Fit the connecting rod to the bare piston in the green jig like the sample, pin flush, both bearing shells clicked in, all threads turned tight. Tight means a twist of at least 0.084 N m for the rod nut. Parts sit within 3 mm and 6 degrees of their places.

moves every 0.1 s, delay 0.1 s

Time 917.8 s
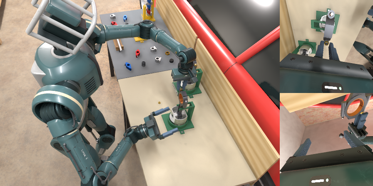C550 R544734408590463523475499597110e462732332 L557733453500600500404500473017e513685514

L499500499501449501493
L500500499500491500500
L501501501500535499495
L501501501499555499500
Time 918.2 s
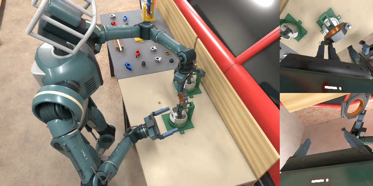C550 R544734408590463523475499597110e462732332 L556733453500600500428500431013e513686514

L502501501499559499500
L502501500500558499500
L502500500500550499510
L500500500500509500505
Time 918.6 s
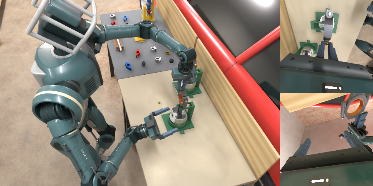C550 R544734408590463523475499597110e462732332 L557733453500600500401500510012e513685514

L499500500500465501500
L498500500501445501500
L498500499501442501500
L498500498500441500500
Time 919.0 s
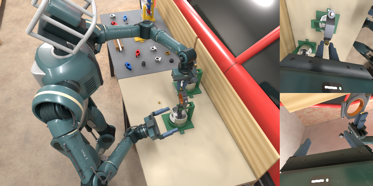C550 R544734408590463523475499597110e462732332 L557733453500600500407500462017e513685514

L499500499500449500493
L500500501500491500500
L501500501500536500495
L502500501500555500500
